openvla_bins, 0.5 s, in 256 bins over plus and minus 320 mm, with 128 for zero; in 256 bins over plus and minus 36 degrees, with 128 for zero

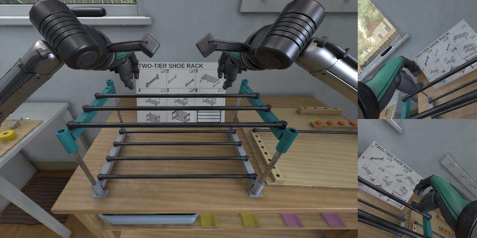R 129 -111 418, 0 46 89, 0 -89 46, 24, tips 14 27 125, 24 66 125, 7 65 125, -10 40 65, -22 39 59. L -131 -110 418, 0 47 89, 0 89 -47, 23, tips 15 -27 125, 24 -65 126, 6 -65 125, -10 -41 64, -21 -39 59. Base. Head 0 27. Camera 468, 0 -80 -60

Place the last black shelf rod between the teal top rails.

128 126 127 127 128 128 60 128 128 128 128 128 128 128 128 128 128 128 128 128 128 128 128 126 127 128 128 128 61 128 128 128 128 128 128 128 128 128 128 128 128 128 128 128 128 128 128 128 128
